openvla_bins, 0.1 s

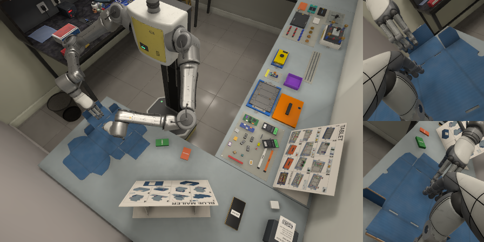R -556 -72 1139, -8 43 90, 78 59 -21, 104, tips 9 -10 133, 25 111 135, 6 113 135, -11 113 131. L -407 69 1111, -6 45 89, 83 52 -21, 104, tips 9 10 133, 25 -112 135, 7 -113 135, -11 -113 131. Base. Camera 1092, 0 -49 -87

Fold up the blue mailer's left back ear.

135 133 128 127 129 126 255 128 128 128 128 128 128 128 128 128 128 128 128 133 141 118 130 123 126 255 128 128 128 128 128 128 128 128 128 128 128 128 128 128 128
